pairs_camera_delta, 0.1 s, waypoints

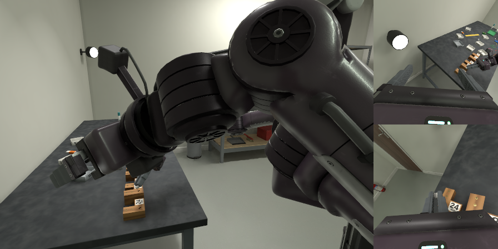R -173 211 735, -37 74 -56, -68 20 71, 9. L -137 54 317, -70 37 61, 53 -29 80, 110. Base. Camera 1359, 0 -97 -25

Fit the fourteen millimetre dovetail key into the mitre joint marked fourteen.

R: position x=-2 y=-1 z=+8 rotation rx=-2.1 ry=+12.7 rz=-8.1 grip=-9 | L: position x=+0 y=+0 z=+0 rotation rx=+0.0 ry=+0.0 rz=+0.1 | base forward=+0 left=-1 turn_left=+0.0
